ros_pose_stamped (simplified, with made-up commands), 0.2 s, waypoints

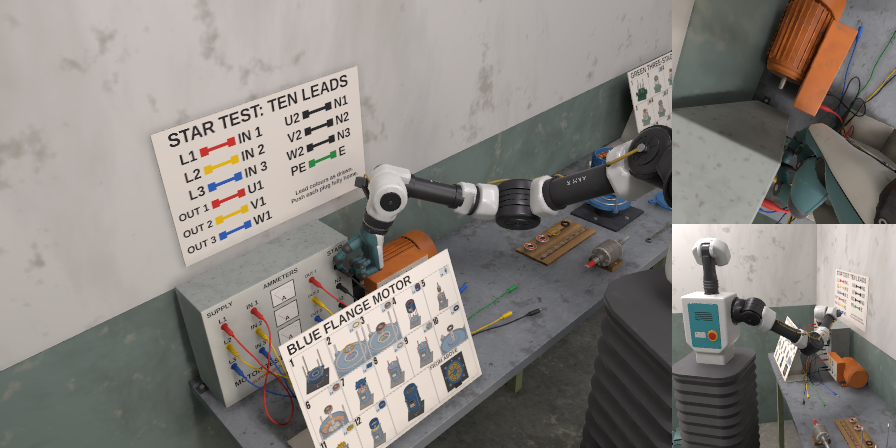R 569 -452 205, 86 7 -51, -48 -21 -85, 0, tips 18 37 106, 19 57 108, 7 46 62, -10 43 55, -22 42 50. Base. Camera 763 639 1004, -15 -84 -52, -97 24 -9
pose: {position: {x: 0.5690, y: -0.4521, z: 0.2053}, orientation: {x: -0.687, y: 0.531, z: -0.366, w: 0.334}}
gripper: {position: 0.0000}
thumb: {thumb_x: 0.0183, thumb_y: 0.0368, thumb_z: 0.1056}
index: {index_x: 0.0194, index_y: 0.0572, index_z: 0.1082}
middle: {middle_x: 0.0068, middle_y: 0.0457, middle_z: 0.0621}
ring: {ring_x: -0.0099, ring_y: 0.0430, ring_z: 0.0553}
little: {little_x: -0.0219, little_y: 0.0420, little_z: 0.0504}
base: {forward: 0.0000, left: 0.0000, turn_left: 0.000}

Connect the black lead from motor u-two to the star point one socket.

pose: {position: {x: 0.5499, y: -0.4306, z: 0.2103}, orientation: {x: -0.685, y: 0.533, z: -0.368, w: 0.334}}
gripper: {position: 0.0111}
thumb: {thumb_x: 0.0174, thumb_y: 0.0284, thumb_z: 0.1076}
index: {index_x: 0.0182, index_y: 0.0657, index_z: 0.1082}
middle: {middle_x: 0.0068, middle_y: 0.0449, middle_z: 0.0688}
ring: {ring_x: -0.0099, ring_y: 0.0414, ring_z: 0.0605}
little: {little_x: -0.0214, little_y: 0.0399, little_z: 0.0550}
base: {forward: 0.0003, left: -0.0004, turn_left: -0.001}
